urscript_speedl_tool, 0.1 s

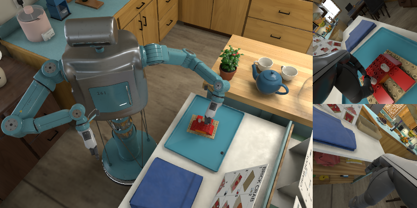R -367 1147 639, 0 100 0, 35 0 -94, 54, tips 15 0 124, 16 95 125, 6 43 74. L 225 1243 856, -1 100 -3, 46 3 89, 4, tips 18 -32 107, 18 -58 109, 7 -45 63. Base. Camera 2130, -4 78 62, 100 6 0

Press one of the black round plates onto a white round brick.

speedl(in_tool([0.000, 0.000, 0.000, 0.00, 0.00, 0.00]), a=5) # right
rq_move(109) # right
set_thumb([0.000, 0.000, 0.000]) # right
set_index([0.000, 0.000, 0.000]) # right
set_middle([0.000, 0.000, 0.000]) # right
speedl(in_tool([-0.001, 0.005, 0.016, 0.00, 0.00, 0.00]), a=5) # left
rq_move(254) # left
set_thumb([0.000, 0.000, 0.000]) # left
set_index([0.000, 0.000, 0.000]) # left
set_middle([0.000, 0.000, 0.000]) # left
set_base([0.000, 0.000, 0.00])
